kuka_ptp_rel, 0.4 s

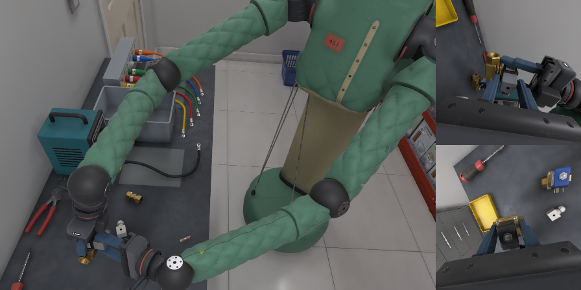R joints 65 26 -57 65 -129 84 -88, 1051 -231 155, 28 -1 -96, -85 -48 -24, 45. L joints 49 -3 -28 52 -85 52 1, 1029 -195 170, 27 -96 -11, -19 -17 97, 38. Torso joints 811. Camera 1147 204 940, -56 -38 -74, -62 78 7

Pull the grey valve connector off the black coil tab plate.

R: GRIP(34.5)
L: PTP_REL {A1 0.02, A2 -0.05, A3 -0.01, A4 -0.08, A5 0.04, A6 0.06, A7 -0.05}
L: GRIP(0.1)
